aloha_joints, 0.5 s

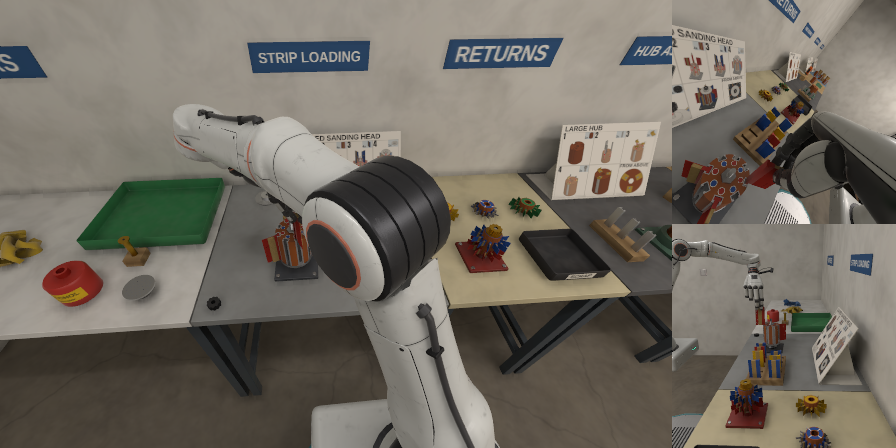R joints -37 22 82 -76 119 78, 562 204 276, -1 -7 -100, 18 -98 7, 0, tips 21 56 177, 34 78 179, 9 76 177, -14 61 80, -31 60 72. Torso joints 505. Base. Camera 23 151 756, 72 -6 -69, -9 -100 0
[-0.649, 0.378, 1.435, -1.327, 2.084, 1.364, 0.00, 0.021, 0.056, 0.177, 0.034, 0.078, 0.179, 0.009, 0.076, 0.177, -0.014, 0.061, 0.080, -0.031, 0.060, 0.072, 0.505, 0.000, 0.000, 0.000]

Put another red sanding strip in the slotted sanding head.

[-0.649, 0.385, 1.457, -1.305, 2.047, 1.401, 0.00, 0.024, 0.082, 0.167, 0.031, 0.063, 0.173, 0.008, 0.066, 0.172, -0.014, 0.061, 0.079, -0.030, 0.060, 0.072, 0.505, 0.000, 0.000, -0.001]
